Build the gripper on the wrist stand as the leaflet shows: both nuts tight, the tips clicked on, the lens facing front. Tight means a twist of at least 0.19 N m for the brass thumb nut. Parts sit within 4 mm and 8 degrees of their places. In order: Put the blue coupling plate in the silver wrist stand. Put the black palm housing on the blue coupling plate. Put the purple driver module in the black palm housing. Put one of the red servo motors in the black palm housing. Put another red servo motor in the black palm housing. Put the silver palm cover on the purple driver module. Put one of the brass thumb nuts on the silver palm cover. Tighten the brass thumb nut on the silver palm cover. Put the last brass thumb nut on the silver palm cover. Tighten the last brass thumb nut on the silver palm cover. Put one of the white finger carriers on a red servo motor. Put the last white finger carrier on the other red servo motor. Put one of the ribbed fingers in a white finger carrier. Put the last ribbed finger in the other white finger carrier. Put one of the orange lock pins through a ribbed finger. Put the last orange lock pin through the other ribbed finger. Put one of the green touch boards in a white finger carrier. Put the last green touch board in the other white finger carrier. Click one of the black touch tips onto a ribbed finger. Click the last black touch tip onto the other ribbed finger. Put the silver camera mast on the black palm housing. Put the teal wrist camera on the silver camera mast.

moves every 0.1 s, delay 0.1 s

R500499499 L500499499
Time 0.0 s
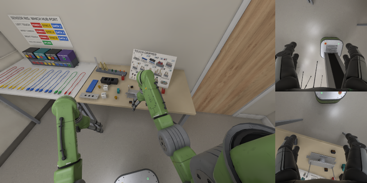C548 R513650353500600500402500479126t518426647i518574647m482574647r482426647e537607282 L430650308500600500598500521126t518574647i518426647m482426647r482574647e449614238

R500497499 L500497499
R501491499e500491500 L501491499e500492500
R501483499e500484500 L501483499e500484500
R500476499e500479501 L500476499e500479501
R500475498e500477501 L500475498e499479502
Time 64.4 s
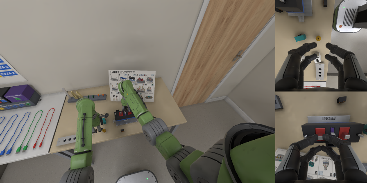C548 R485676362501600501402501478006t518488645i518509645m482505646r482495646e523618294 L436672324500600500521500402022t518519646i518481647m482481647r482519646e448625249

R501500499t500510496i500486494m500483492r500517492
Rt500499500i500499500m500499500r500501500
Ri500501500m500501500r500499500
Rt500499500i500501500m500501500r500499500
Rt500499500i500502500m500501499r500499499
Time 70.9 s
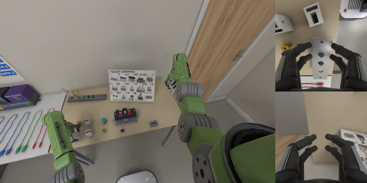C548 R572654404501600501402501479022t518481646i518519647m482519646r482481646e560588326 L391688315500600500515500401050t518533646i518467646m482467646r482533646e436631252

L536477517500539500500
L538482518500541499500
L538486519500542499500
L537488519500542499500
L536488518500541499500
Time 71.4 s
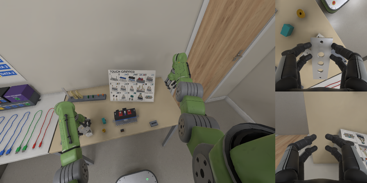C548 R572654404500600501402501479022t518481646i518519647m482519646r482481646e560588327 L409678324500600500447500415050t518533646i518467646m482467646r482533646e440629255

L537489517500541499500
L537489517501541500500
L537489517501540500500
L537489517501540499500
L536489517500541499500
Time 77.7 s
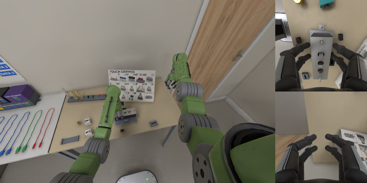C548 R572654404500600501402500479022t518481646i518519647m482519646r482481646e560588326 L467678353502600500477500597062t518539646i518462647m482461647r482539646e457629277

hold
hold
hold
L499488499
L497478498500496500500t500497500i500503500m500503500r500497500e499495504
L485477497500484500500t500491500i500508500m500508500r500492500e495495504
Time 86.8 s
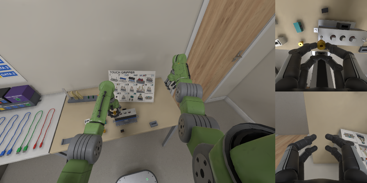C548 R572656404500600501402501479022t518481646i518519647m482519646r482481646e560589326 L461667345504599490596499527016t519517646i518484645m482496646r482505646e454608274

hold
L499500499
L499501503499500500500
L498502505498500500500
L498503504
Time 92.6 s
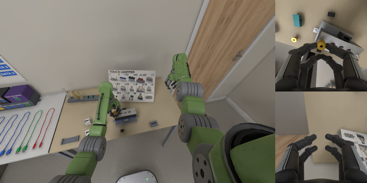C548 R572654404500600501402501479022t518481646i518519647m482519646r482481646e560587326 L462671348508599490585498552017t517517646i518484645m482496646r482505646e453626278

Lt500501500i500499500m500499500r500501500
Lt500501500i500499500m500499500r500501500
Lt500502500i500499500m500499499r500501499
Lt500502500i500498500m500498499r500502499
Lt501508500i500491500m500489499r500511499
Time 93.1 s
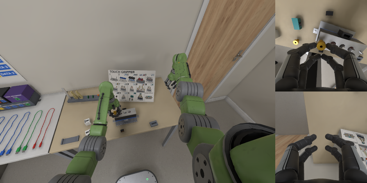C548 R572654404500600501402501479022t518481646i518519647m482519646r482481646e560587326 L461671348507599489588499547023t517520646i518481646m482493647r482508647e453626279

Lt501506500m500484500r500515500
Lt501503500i500495500
Lt500499500i500500501
Lt500498500i500503501r500503500
hold
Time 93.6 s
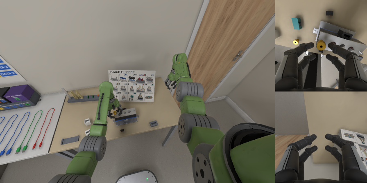C548 R572654404500600501402501479022t518481646i518519647m482519646r482481646e560587326 L462671348507599489588499547035t518525646i518474646m482477647r482522646e453626279

hold
hold
L501498499502487502500
L503498500503473504500
L504499502502460503500
L504499504500450501500
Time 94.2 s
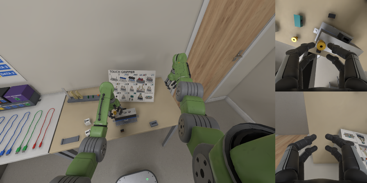C548 R572654403500600501402501479022t518481646i518519647m482519646r482481646e560587326 L462671348506600493577500564031t518524646i518476647m482477647r482523646e454627277

L502499505500445500500
L501499506500445500500
L500499507501445499500
L498500506501445499500
L496499505500445500500
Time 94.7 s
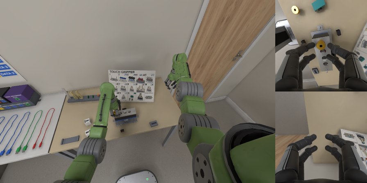C548 R572654404500600501402501479022t518481646i518519647m482519646r482481646e560587326 L464670352509600501488500599031t518524646i518476647m482477647r482523646e454625276

L495499504500445500500
L494499504500444500500e501499499
L493499503500444500500e501500501
L492499502500445500500
L492500500500445500500
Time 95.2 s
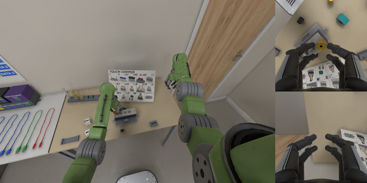C548 R572654404500600501402500479022t518481646i518519647m482519646r482481646e560587326 L461670356503600508408500539031t518524646i518476647m482477647r482523646e454624275

L492500497500445500500
L492499496501445500500
L493499495500445500500
L494499494500445500500
L495499493500444500500
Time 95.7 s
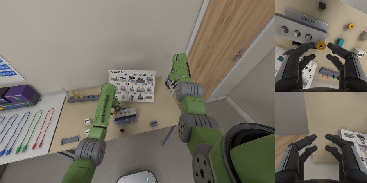C548 R572654404500600501402501479022t518481646i518519647m482519646r482481646e560587326 L457670355495600507420500441031t518524646i518476647m482477647r482523646e454620274

L496500492500444500500
L497499491500445500500e500492503
L498499491500445500500
L500499491500444500500
L502499491500444500500
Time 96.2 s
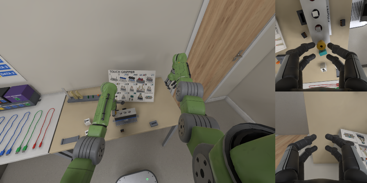C548 R572654404500600501402501479022t518481646i518519647m482519646r482481646e560587326 L455671351491600499511500401031t518524646i518476647m482477647r482523646e455615275

L503499492501445500500
L504499493501445500500
L506500494500444500500e499491504
L507500496500444499500
L507499498500445499500
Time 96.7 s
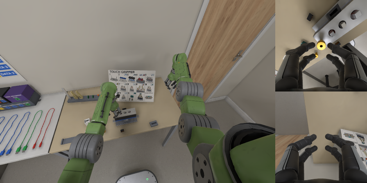C548 R572654404500600501402501479022t518481646i518519647m482519646r482481646e560587326 L458671348496600492592501460031t518524646i518476647m482477647r482523646e454609275

L506499499500447500500t500498500i500503500m500503500r500498500
L505499500500455500500t500495500i500506500m500505500r500496500
L504499500500466500500m500505500r500496500
L502499499500481500500t500495500i500506500m500505500r500496500
Lt500496500m500504500r500496500
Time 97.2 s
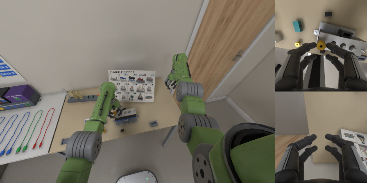C548 R572654404500600501402501479022t518481646i518519647m482519646r482481646e560587326 L462671348504600492589500545023t518520646i518481647m482480647r482520646e454604275

Lt500496498i500508497m500507497r500494498
Lt500488495i500520491m500518492r500483493
L499499499500502500500t500483492i500526487m500522489r500478489
L498499498501514500500t500484494i500524489m500515493r500484493
Re500498502 L496499497501528500500t500484494m500510496e500507502
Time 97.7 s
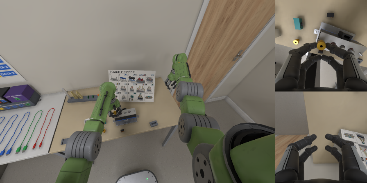C548 R572654404500600501402501479022t518481646i518519647m482519646r482481646e560587326 L462671348504600492587500549017t518517646i518483646m482495641r482507642e454603275

L494498498500542500500t500485494i500523490m500509496r500491496
L492498499500553500500t500486495i500521491m500508497r500492497
L491499500500558500500t500488495i500520492m500506497r500494497
L492499501500559500500t500489496i500518493m500505498r500495498
L493499503500559500500t500489496i500516494m500503499r500496499
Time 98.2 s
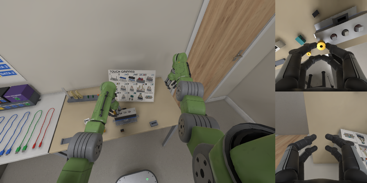C548 R572654404500600501402501479022t518481646i518519647m482519646r482481646e560587326 L458670348497600492596500471017t518517646i518483646m482495642r482507642e454607275

L494499505500559500500t500490496i500515494m500502499r500497499
L495499506500559500500t500491497i500515495m500502500r500498500
L497499506501559500500i500514495m500501500
L499499507501559500500t500492497i500513496m500501500r500499500
L500499507500559500500i500512496m500500499r500500499
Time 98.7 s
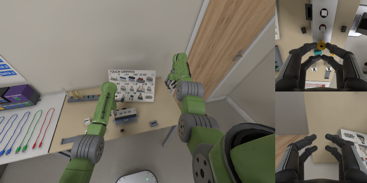C548 R572654404500600501402501479022t518481646i518519647m482519646r482481646e560587326 L455670351491600499516500401018t518517647i518483647m482494643r482508643e455613274

L502499506500559500500t500493498i500510497m500499501r500501500
L503499505500559500500i500509497m500498501r500502501
L505499504500558500500
L506500503500559500500r500501500
L507500501500559500500t500494498i500508497m500498500r500501500
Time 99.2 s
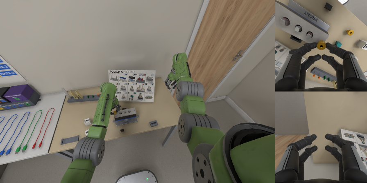C548 R572654404500600501402501479022t518481646i518519647m482519646r482481646e560587326 L457670355495600507419500441019t518518647i518483647m482492644r482509644e454618274

L507499500500559500500t500495498i500507498m500498501r500502501
L507499498500559500500m500498501
L507499496500559500500i500508497r500501500
L506500495500558500500
L505499493500558500500
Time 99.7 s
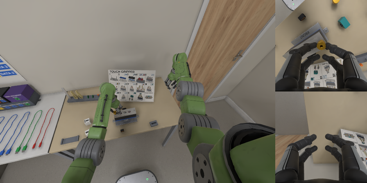C548 R572654404500600501402501479022t518481646i518519647m482519646r482481646e560587326 L462670355504600508411500546019t518518647i518483647m482490645r482511645e454621274

L504499492500559500500t500494498i500510497m500502499r500499500
L502500491500559500500t500492497i500511496m500503498r500497499
L500499491500559500500i500512496m500504498
L499499491500559500500
L497499491500559500500
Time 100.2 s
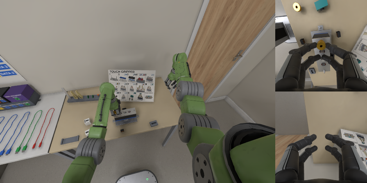C548 R572654404500600501402501479022t518481646i518519647m482519646r482481646e560587326 L464670352508600500501500600018t518517646i518483647m482493643r482509644e454623275

L495499492500557500500
L495499494500548500500
L496499495500535500500t500495498i500509497
L497499497500519500500t500498499i500503499
Lt500501500i500499500m500499500r500501500
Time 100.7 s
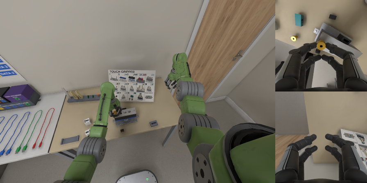C548 R572654404500600501402501479022t518481646i518519647m482519646r482481646e560587326 L462670348505600493581500559018t519517646i518483647m482494643r482509644e454624277

L499499499500501500500t500501500i500499500m500498500r500502500
Lt500502500i500498500m500497500r500503500
Lt500502500i500498500m500497500r500503500
Lt500505500i500495500m500492501r500508501
Lt500503500m500489502r500509502
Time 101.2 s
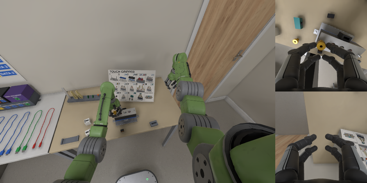C548 R572654404500600501402501479022t518481646i518519647m482519646r482481646e560587326 L462670348504600493585500553024t519520646i518480647m482491643r482511644e454624277

Lt500502500i500498499m500489503r500509502
Lm500492502r500506502
Lr500504501
Lm500497501
hold
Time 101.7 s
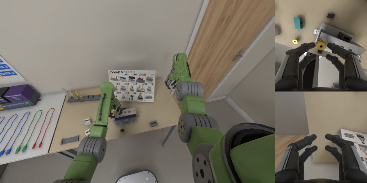C548 R572654404500600501402501479022t518481646i518519647m482519646r482481646e560587326 L462670348504600493584500554030t519523647i518477646m482478646r482522646e454624277

hold
L501499499500487500500
L503499501500472500500
L503499503500459500500
L503499504500450499500
L502499505501445500500
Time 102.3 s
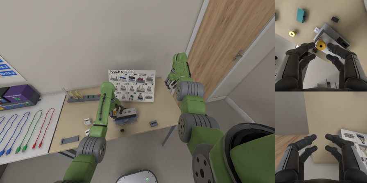C548 R572654404500600501402501479022t518481646i518519647m482519646r482481646e560587326 L463670349507600495559500581030t519523647i518477646m482477646r482523646e454623276

L500500506501444500500
L499499507500445500500
L497499506500445500500
L496499505500444500500
L495500504500444500500
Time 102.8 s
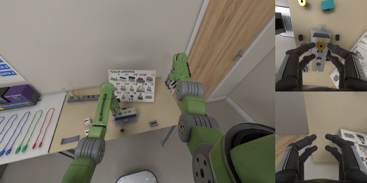C548 R572654404500600501402501479022t518481646i518519647m482519646r482481646e560587326 L463670353508600503460500592030t519523647i518477646m482477647r482523646e454621275

L494499503501445500500
L493498502501445500500e501498499
L492499500500444500500e501499501
L491499500500444500500e501496503
L492500498500445500500
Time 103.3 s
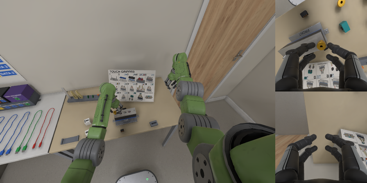C548 R572654404500600501402501479022t518481646i518519647m482519646r482481646e560587326 L460670356501600509401500511030t519523647i518477646m482477647r482523646e454619274

L492500496500445500500
L493500494500444500500
L494498494501444500500
L495499492501444500500
L496500491500445500500
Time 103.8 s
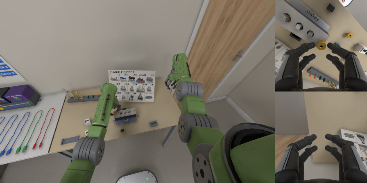C548 R572654404500600501402501479022t518481646i518519647m482519646r482481646e560587326 L456671354493600505441500419030t519523647i518477646m482477647r482523646e455616274

L498500491500445499500
L500499491500444500500
L501499491500444500500
L502499492500444500500
L504499492500444500500
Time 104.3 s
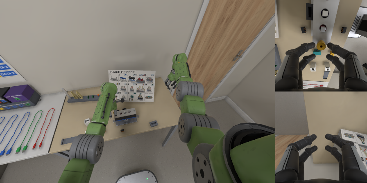C548 R572654404500600501402501479022t518481646i518519647m482519646r482481646e560587326 L456671350492600497540500409030t519523647i518477646m482477647r482523646e455609274

L505499493500444500500e499496504
L506499495500445499500e499501503
L506499497500445500500e499500503
L507499499500444500500e499497503
L507500499500446500500t500497500i500502500m500503500r500498500e499500502
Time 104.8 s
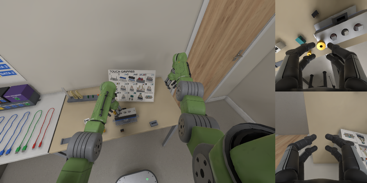C548 R572653404500600501402501479022t518481646i518519647m482519646r482481646e560587326 L459670347499600491599500490030t519523647i518477646m482477647r482523646e454605275

L505499500500455500500t500495500i500504500m500505500r500496500e499500501
L504499500500466500500t500495500i500504500e499500501
L502499500500481500500t500495500i500504500m500505500r500496500e499499502
Li500504500m500504500r500496500
Lt500496498i500506498m500506498r500495498
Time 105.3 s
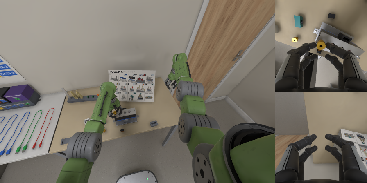C548 R572654404500600501402500479022t518481646i518519647m482519646r482481646e560587326 L462670348505600493581500558021t519518647i518480646m482482647r482519646e454605275

Lt500487494i500519492m500517492r500483493
L498500498501502500500t500481491i500527487m500525487r500476488
L497499498501513500500t500483493i500525489m500518492r500482492
L496499497500526500500t500483493m500511495r500488495
L494499497500540500500t500484494i500522491m500510496r500490496
